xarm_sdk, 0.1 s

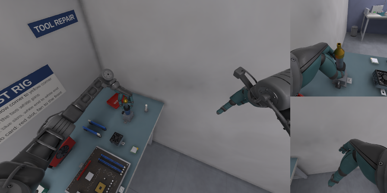R 638 -37 1162, -1 29 -96, 96 -26 -9, 96, tips 15 -12 123, 21 106 124, 4 106 125, -13 107 122. L 520 410 920, -38 -33 -86, -67 74 1, 21, tips 14 -22 124, 15 -71 125, 7 -43 71, -10 -40 63. Base. Camera 223 47 1526, 54 40 -75, 60 -80 0
right.set_servo_cartesian([638.5, -37.3, 1162.3, -174.4, -16.1, 73.1])
right.set_gripper_position(850)
right.move_thumb(14.9, -12.0, 123.1)
right.move_index(21.1, 105.7, 124.2)
right.move_middle(3.9, 106.3, 125.3)
right.move_ring(-12.5, 106.7, 121.6)
left.set_servo_cartesian([520.0, 410.1, 919.8, 179.3, -30.2, -137.6])
left.set_gripper_position(184)
left.move_thumb(14.4, -21.6, 124.2)
left.move_index(15.2, -71.4, 125.3)
left.move_middle(6.6, -43.5, 70.6)
left.move_ring(-10.0, -40.4, 62.6)
base.move(0.0, 0.0, 0.0)

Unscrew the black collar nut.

right.set_servo_cartesian([638.0, -37.6, 1162.1, -174.4, -16.1, 73.0])
left.set_servo_cartesian([518.3, 409.6, 919.2, 179.5, -30.4, -113.2])
left.set_gripper_position(52)
left.move_thumb(16.4, -32.7, 122.2)
left.move_index(16.2, -59.8, 123.3)
left.move_middle(6.6, -43.5, 68.4)
left.move_ring(-10.0, -40.4, 59.9)
